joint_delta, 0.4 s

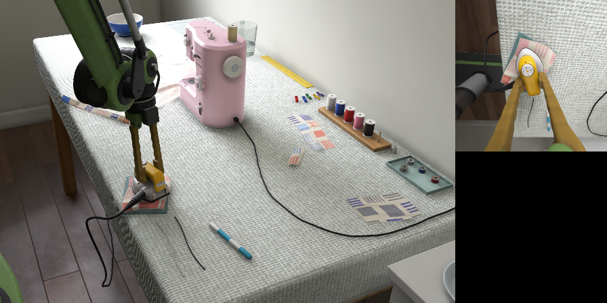R joints -42 32 153 -7 92 -64, 483 355 62, 4 -12 -99, 96 28 0, 30. Torso joints 233. Camera 174 -640 753, 39 76 -52, 90 -44 2

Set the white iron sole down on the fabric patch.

R500501501500500500532
